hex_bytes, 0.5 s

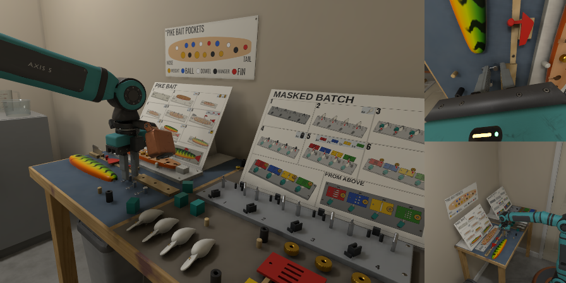R -227 276 664, 0 100 0, 51 0 86, 23. Base. Camera 300, 1 26 97, 100 -3 0

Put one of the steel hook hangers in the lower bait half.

8008087B07F17ED7FEFFF800800800
